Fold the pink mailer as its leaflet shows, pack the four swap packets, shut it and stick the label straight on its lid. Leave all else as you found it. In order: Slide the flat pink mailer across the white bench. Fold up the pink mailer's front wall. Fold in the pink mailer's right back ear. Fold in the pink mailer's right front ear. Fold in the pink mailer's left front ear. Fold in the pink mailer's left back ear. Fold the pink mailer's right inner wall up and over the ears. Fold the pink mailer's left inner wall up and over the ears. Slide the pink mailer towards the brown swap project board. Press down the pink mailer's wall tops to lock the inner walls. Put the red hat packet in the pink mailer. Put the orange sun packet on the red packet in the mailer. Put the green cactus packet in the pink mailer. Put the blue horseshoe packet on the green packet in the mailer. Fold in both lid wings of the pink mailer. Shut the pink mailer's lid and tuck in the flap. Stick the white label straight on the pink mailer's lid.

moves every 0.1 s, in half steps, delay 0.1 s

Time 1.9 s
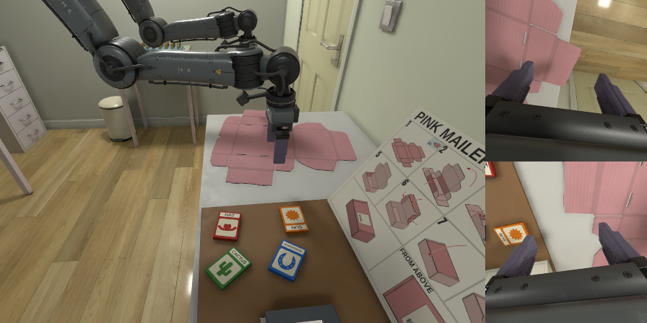C536 R521597390500600500495500600094e431543401 L506590511500600500495500600094e417547524

hold
R500494500 L500494500
R500480500e500482500 L500480500e500482500
R500464500e500464500 L500464500e500464500
R502454499e500456500 L502454499e500456500
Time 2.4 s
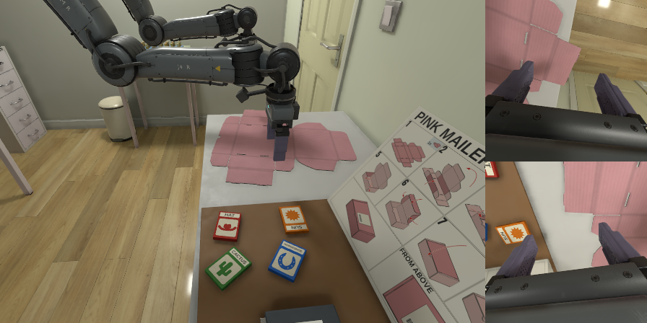C536 R521594390500600500495500600094e431542401 L506587511500600500495500600094e417546524

R500454500e500458500 L500454500e500458500
R500458500e500458500 L500458500e500458500
R500470500e500458500 L500470500e498460501
Le498476501
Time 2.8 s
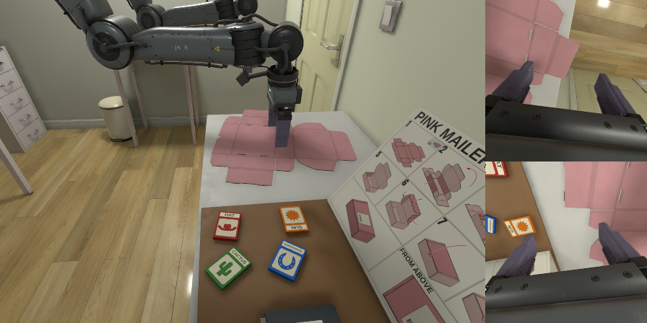C536 R521584390500600500495500600094e431533401 L506577511500600500495500600094e418536524

hold
L498500501
hold
R500498500
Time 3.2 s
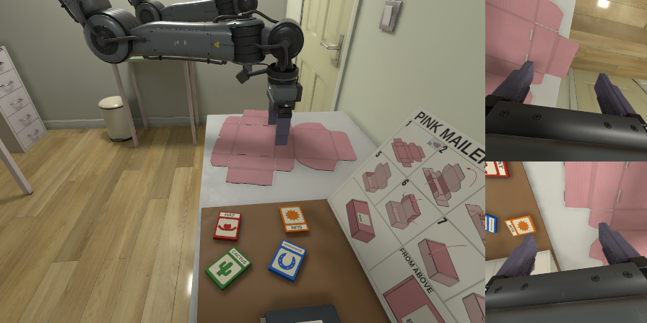C536 R521584390500600500495500600094e431530401 L506577511500600500495500600094e417533524

L500500500 B501499501
B505492505
B513481512
B522469519
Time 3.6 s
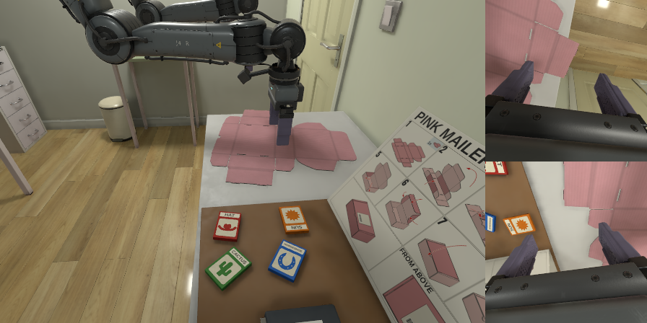C536 R523584390500600500494500600094e432530401 L507577511500600500494500600094e418533524

B528460524
B530458526
B527462523
B521471518
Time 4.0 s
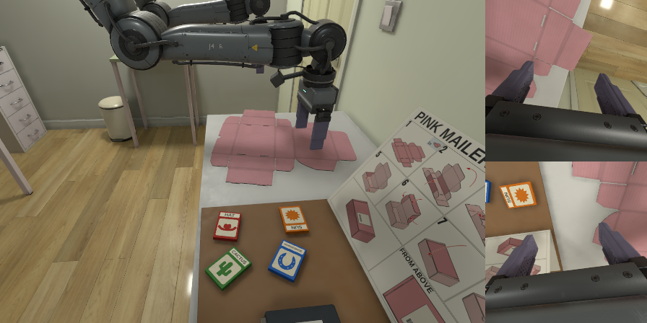C536 R542584384500600500486500599094e449530389 L517576503500600500486500599094e426533511

B511484510
hold
hold
hold
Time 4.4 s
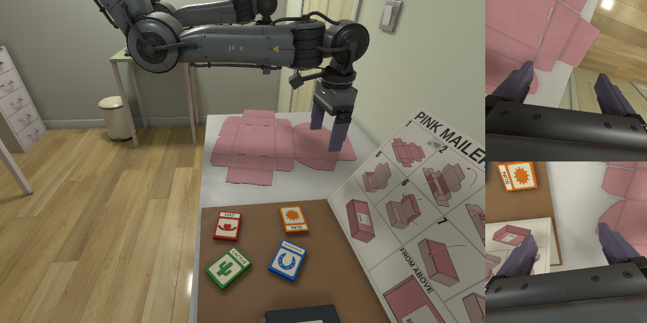C536 R548584383500600500484500599094e458529384 L521576501500600500484500599094e431533505

hold
R502498499
hold
hold
R493526522500488491460 L490534478499506489460
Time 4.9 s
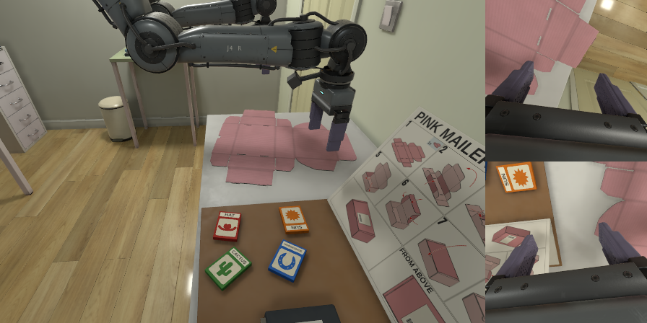C536 R548584383500600500484500599094e458530384 L520576501500600500484500599094e431533505

R487554543497476481460 L481568456495512478460
R476568553498472479460 L469582446493516474460
R483564552497470477500 L478578446495516473500
R486562550498470476460 L481578447495516473500
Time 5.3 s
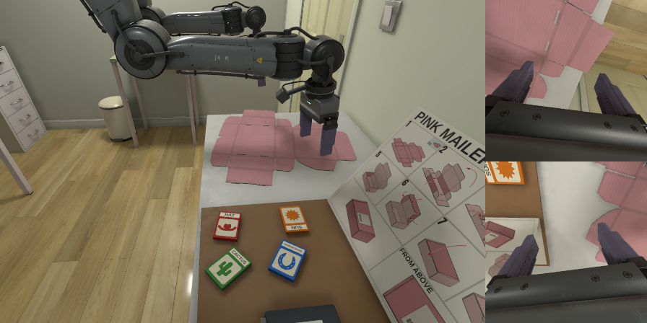C536 R546593390511599499470504595084e450533386 L517588494513599497492504600094e420537502

R483564550499472478470 L477578449495516473460
R482564551498472479500 L474578448495514473460
R484562551497472477500 L479578448495514473460
R486562550497472477500 L479578448495516473467
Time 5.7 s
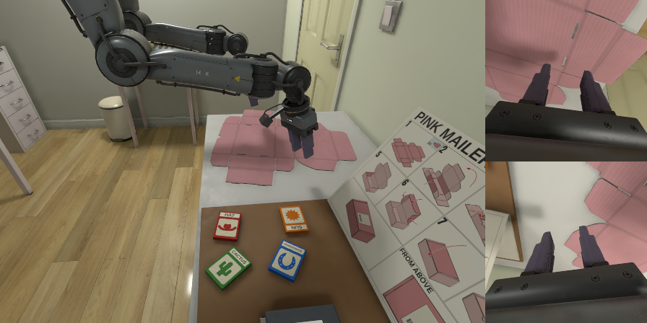C536 R542607402527596502451512586040e440537385 L512605482531595491505508600039e407539500

R486558546498472479500 L479572452493514474500
R490536528500484487500 L487544471496508484500
hold
R503498501 L502500499
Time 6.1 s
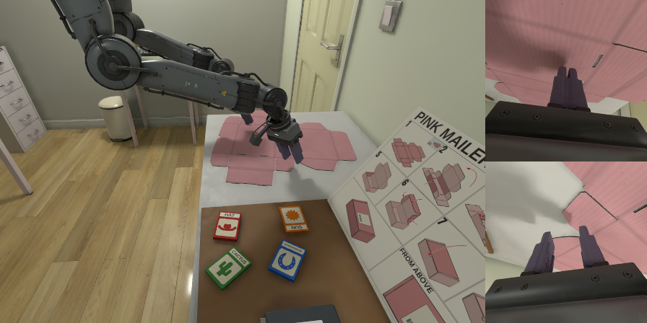C536 R539619411540591506439522576040e436538383 L508619473545588484515510598003e400540500

hold
L498502501
hold
R502510499500498500500 L501510502
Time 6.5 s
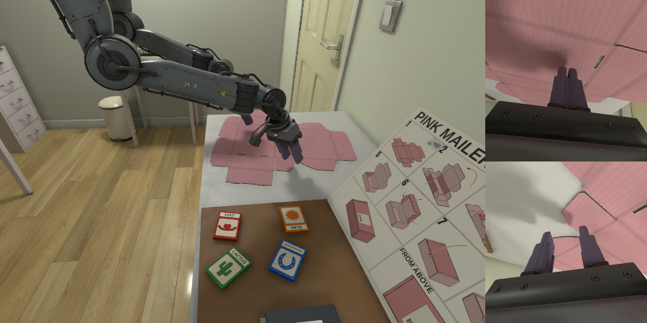C536 R539618411540591506439522576040e435538383 L508619473545588484516510598003e400540500

R502528499 L500528500
R500534500 L500534500
R500526500 L502526499
R493514499497494499500 L492514498502504495500
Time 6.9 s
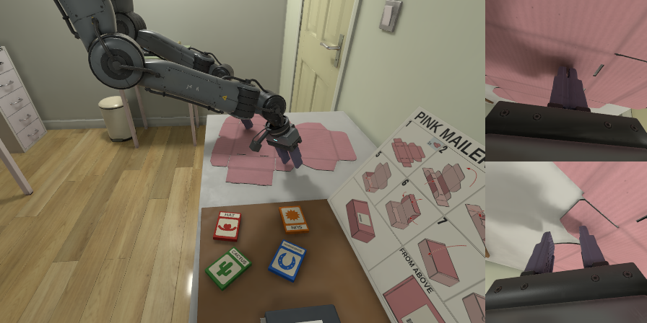C536 R540623411540591506439522576040e437538383 L508624473545588484515510598003e402540500

R478508496490480498500 L475510491506512490500
R460508492486472499500 L459512483509516486500
R447510490484468500500 L446512479510518485500
R444512489485466501500 L440512477511518487500
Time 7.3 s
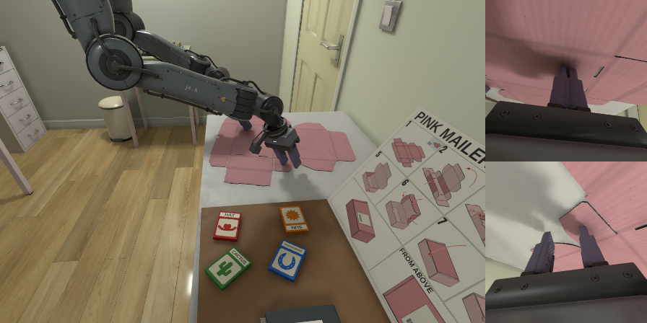C536 R537623411542591507431527567039e435538380 L506624472552584484523505597003e398540502

R446512488485466501500 L441510479511518487500
R446512488482466500500 L441510479511516487500
R442512490482466500500 L442510481511516487500
R442512488482466500500 L444510480514516488500
